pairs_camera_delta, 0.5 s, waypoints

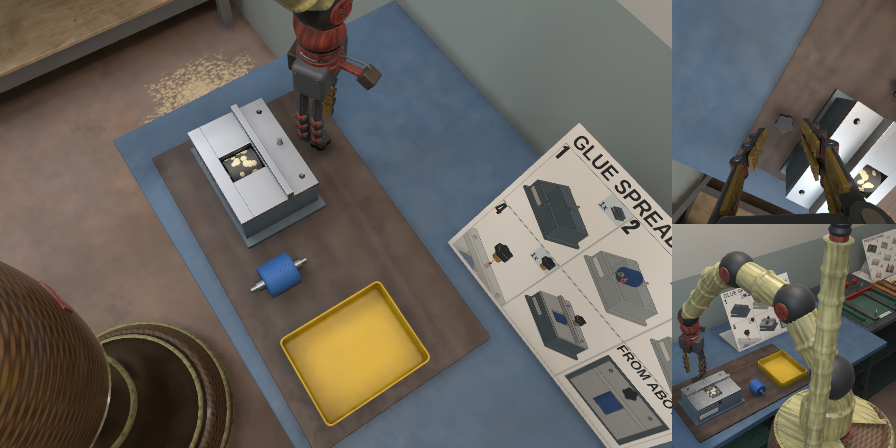R -28 -182 868, -3 37 93, -41 84 -35, 56. Camera 832, 4 -38 -92

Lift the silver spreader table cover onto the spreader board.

position x=-30 y=-5 z=-65 rotation rx=-1.2 ry=+7.4 rz=+18.8 grip=-32
